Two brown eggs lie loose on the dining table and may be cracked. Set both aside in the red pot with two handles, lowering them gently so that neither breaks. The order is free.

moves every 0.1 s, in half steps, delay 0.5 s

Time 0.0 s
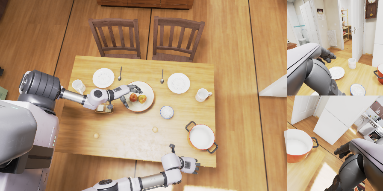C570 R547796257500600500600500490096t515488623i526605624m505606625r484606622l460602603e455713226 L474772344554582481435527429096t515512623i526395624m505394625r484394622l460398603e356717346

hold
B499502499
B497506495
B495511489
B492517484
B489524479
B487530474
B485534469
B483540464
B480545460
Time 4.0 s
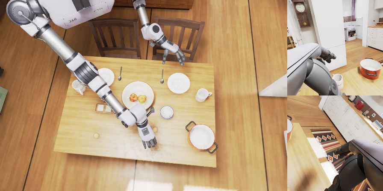C570 R496796296500600500542500409096t515488623i526605624m505606625r484606622l460602603e423713360 L534772402511582444406527521096t515512623i526395624m505394625r484394622l460398603e477717506

hold
hold
R486508496500506498500t500502501i500498501m500498500r500498500l500498501 L492494506
R470518494500512496500t500505501i499495501m500494500r501494500l501496502 L482486514500502502500
R448532492500518496500t500508501i499492501m500491500r501491500l501494503 L468478522498502504500
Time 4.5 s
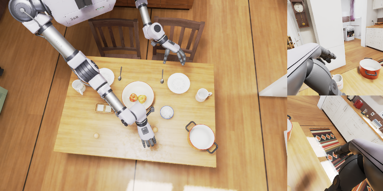C570 R496796296500600500541500409096t515488623i526605624m505606625r484606622l460602603e424713361 L535772402511582444406527522096t515512623i526395624m505394625r484394622l460398603e479717506

R434540488500524494500t500510501i499490500m500490500r501490500l501494503 L464472524498502506500
R416548484498530492500t500511500i499490500m500490500r501490500l501494503 L468474520
R406548488498532492500t500511500i499490500m500489500r501490500l502493503 L478482514500500504500
R402546492496530492500t500503500i500498500m500498500r501494500l501493502 L490490508
R398544496496530492500t500516500i499491500m500495500r500495500l501494501
R396540500494530492500t500502500i500499500m500498500r500499500l500500501
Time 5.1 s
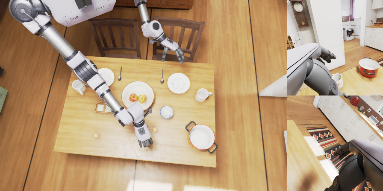C570 R489801295503600500532499405088t515495624i525598626m505599625r485598622l461597606e418719364 L531768405509582443406525522096t515512623i526395624m505394625r484394622l460398603e476712511

R398532502494530492500t500504500i500498500r500498500l500499500
R394530506492528492500t500496500m500498500r500499500
R396526510492526492500
R396520514490524492500l500499500
R396514518490524492500
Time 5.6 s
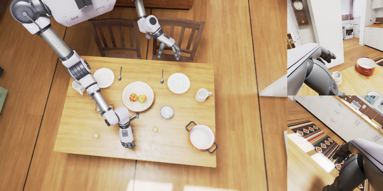C570 R464813293510599496504496400059t515512625i524585626m505588625r486586622l464586609e404730373 L527765408506582443405523523096t515512623i526395624m505394625r484394622l460398603e474709513

R394508522490524492500
R394502524488522492500
R396494528486520492500
R396488534486518490500
R402480538486516488500
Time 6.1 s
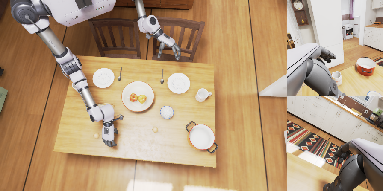C570 R437819295515598485479489403061t515509625i524585626m505585625r486585622l464585609e387738386 L527765408506582443405523523096t515512623i526395624m505394625r484394622l460398603e474709513

R404472542486516488500
R412462546484514486500
R418454550484512484500
R434452548486508484500
R448452546488504484500
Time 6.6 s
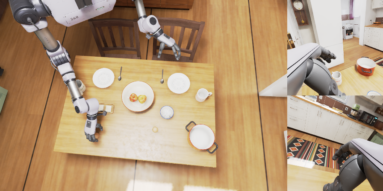C570 R409817302520594471460481410061t515509625i524585626m505585625r486585622l464585609e367740402 L527765408506582443405523523096t515512623i526395624m505394625r484394622l460398603e474709513

R466462536490502488500
R478472524494502490500
R492486510
hold
hold
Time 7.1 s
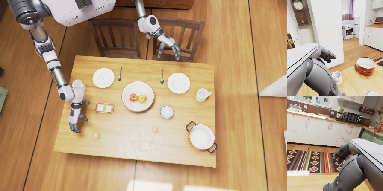C570 R389806314528586457449476418061t515509625i524585626m505585625r486585622l464585609e346733418 L527765408506582443405523523096t515512623i526395624m505394625r484394622l460398603e474709513

hold
R500504500 L500504500
R500512500e500512500 L500512500e504512502
R500526500e498528500 L500526500e504526502
R500540500e498540500 L500540500e502540502
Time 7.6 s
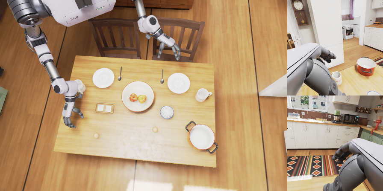C570 R385801318533582454446476419061t515509625i524585626m505585625r486585622l464585609e341730421 L527765408506582443405523522096t515512623i526395624m505394625r484394622l460398603e474709513

R500550500e504546500 L500550500e502546500
R500556500e506548498 L500556500e502548498
R500550500e504546500 L500550500e502546500
R500542500e500542500 L500542500e502542500
R500542500e500542500 L500542500e502542500
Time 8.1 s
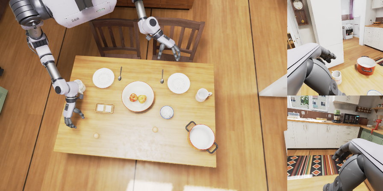C570 R385806318533583454446476419061t515509625i524585626m505585625r486585622l464585609e341735421 L527770408506582443405523523096t515512623i526395624m505394625r484394622l460398603e474714513

R500542500e500542500 L500542500e502540500
R502542500e500542500 L500542500e502542500
R502540500e498542500 L500540500e502542502
R500542500e500544500 L500544500e502544500
R498542500e498542500 L500542500e500542500
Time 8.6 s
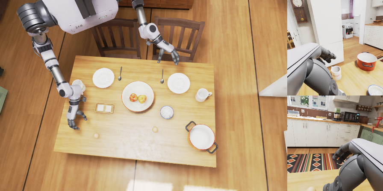C570 R385819318533583454446476419061t515509625i524585626m505585625r486585622l464585609e342747421 L527783408506582443405523523096t515512623i526395624m505394625r484394622l460398603e474726513

R500540500e498540500 L500540500e500540500
R500538500e498540500 L500538500e500540502
R500530500e494538500 L500532500e500538504
R500520500e492528500 L498518500e500526504
R500508500
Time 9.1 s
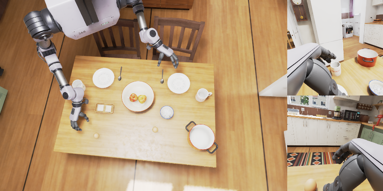C570 R385830318533582454446476419061t515509625i524585626m505585625r486585622l464585609e342758421 L527794408506582443405523523096t515512623i526395624m505394625r484394622l460398603e474737513

hold
hold
hold
hold
R512506492
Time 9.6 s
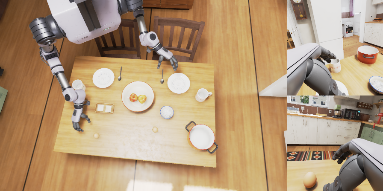C570 R385836318533583454446476419061t515509625i524585626m505585625r486585622l464585609e341766421 L527801408506582443405523523096t515512623i526395624m505394625r484394622l460398603e474745514

R526514482
R542528468
R550542462
R546554460500498500500
R536558464
R522552470 L500502500
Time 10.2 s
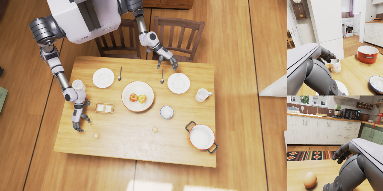C570 R387837317533582454446476419061t515509625i524585626m505585625r486585622l464585609e344768420 L526801408506582443405523522096t515512623i526395624m505394625r484394622l460398603e473745513

R518544476
R514534482
R510526486 L500500500
R504516492
hold
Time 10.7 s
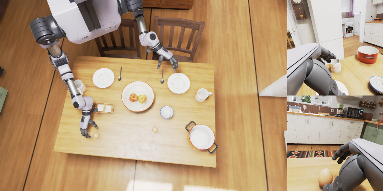C570 R397850308533582454447476419061t515509625i524585626m505585625r486585622l464585609e360774410 L527801408507582443405523522096t515512623i526395624m505394625r484394622l460398603e473745513

R500500500
hold
Rm500498500r500498500l500498500
Rt500503500i500496500m500495500r500495500l501495500
Rm500495500l501495500
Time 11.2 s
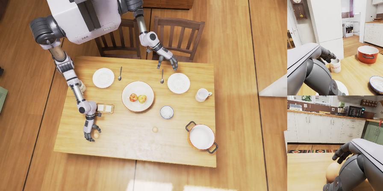C570 R400857304533582454447476419061t515509625i524585626m505585625r486585622l464585609e365775404 L527801408507582443405523522096t515512623i526395624m505394625r484394622l460398603e474745513

Rt500503500i500496500m500495500r500495500l501495500
Rt500503500i500496500m500495500r500495500l501495500
Rt500503500i500495500m500495500r500495500l501495500
Rt500503500i500495500m500495500r500495500l501495500
Rt500504500i499494500m500495500r500495500l501495500
Rt500505500i499494500m500495500r500495500l501495500
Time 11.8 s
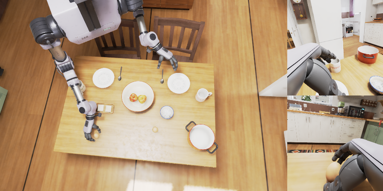C570 R400857304533582454447476419054t515512625i524581626m505580625r486580622l465579609e365775405 L527801408507582443405523522096t515512623i526395624m505394625r484394622l460398603e474745513

Rt500505500i499494500m500495500r500495500l501495500
Rt500506500i499494500m500495500r500495500l501495500
Rt500500499i499494500m500500499r500495500l501495500
Ri499493499m500500499r500495500l501495500
Rt500507499i500498499m500497499r500495500
